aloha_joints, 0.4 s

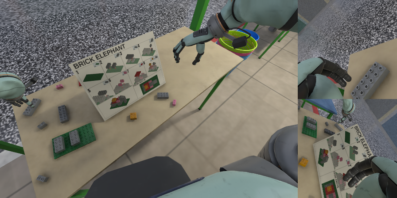R joints 80 98 -67 120 135 -62 -7, 419 -260 314, 0 0 -100, 51 86 0, 44, tips 12 11 104, 18 67 105, 3 67 105. L joints 80 61 -101 74 80 -74 130, 579 428 75, -1 -1 -100, -47 -88 1, 49, tips 13 -9 105, 18 -70 105, 3 -70 106. Torso joints 269. Base. Camera 116 -22 604, 53 -19 -83, -29 -96 3
[1.389, 1.071, -1.769, 1.299, 1.403, -1.293, 2.267, 0.60, 0.013, -0.009, 0.105, 0.018, -0.070, 0.105, 0.003, -0.070, 0.106, 1.403, 1.711, -1.161, 2.093, 2.362, -1.077, -0.116, 0.54, 0.012, 0.011, 0.104, 0.018, 0.067, 0.105, 0.003, 0.067, 0.105, 0.269, 0.000, 0.000, 0.000]

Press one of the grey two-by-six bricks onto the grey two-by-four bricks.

[1.357, 0.930, -1.738, 0.993, 1.489, -1.301, 2.198, 0.62, 0.013, -0.008, 0.105, 0.018, -0.071, 0.105, 0.003, -0.070, 0.106, 1.403, 1.714, -1.161, 2.096, 2.363, -1.076, -0.116, 0.55, 0.012, 0.010, 0.104, 0.018, 0.068, 0.105, 0.003, 0.067, 0.105, 0.269, 0.000, 0.000, 0.000]
